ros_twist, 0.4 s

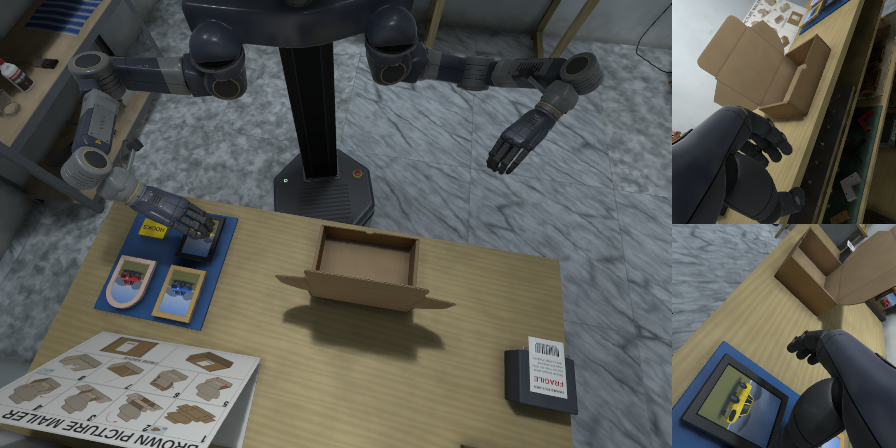R 418 -343 919, 8 -3 -100, 29 96 0, 96, tips 15 -19 120, 21 112 121, 4 113 122, -13 113 118, -28 110 98. L 358 462 961, 28 -14 -95, -45 86 -25, 36, tips 15 -21 124, 21 -72 126, 4 -72 125, -13 -73 121, -27 -75 109. Base. Camera 782 19 1668, -39 2 -92, 10 99 -2

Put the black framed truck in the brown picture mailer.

right_twist: {linear: {x: 0.007, y: 0.003, z: -0.168}, angular: {x: 0.00, y: 0.00, z: 0.00}}
right_gripper: {position: 0.096}
right_thumb: {thumb_x: 0.000, thumb_y: 0.000, thumb_z: 0.000}
right_index: {index_x: 0.000, index_y: 0.000, index_z: 0.000}
right_middle: {middle_x: 0.000, middle_y: 0.000, middle_z: 0.000}
right_ring: {ring_x: 0.000, ring_y: 0.000, ring_z: 0.000}
right_little: {little_x: 0.000, little_y: 0.000, little_z: 0.000}
left_twist: {linear: {x: 0.000, y: 0.000, z: 0.000}, angular: {x: 0.00, y: 0.00, z: 0.00}}
left_gripper: {position: 0.036}
left_thumb: {thumb_x: 0.000, thumb_y: 0.000, thumb_z: 0.000}
left_index: {index_x: 0.000, index_y: 0.000, index_z: 0.000}
left_middle: {middle_x: 0.000, middle_y: 0.000, middle_z: 0.000}
left_ring: {ring_x: 0.000, ring_y: 0.000, ring_z: 0.000}
left_little: {little_x: 0.000, little_y: 0.000, little_z: 0.000}
cmd_vel: {linear: {x: 0.000, y: 0.000}, angular: {z: 0.000}}
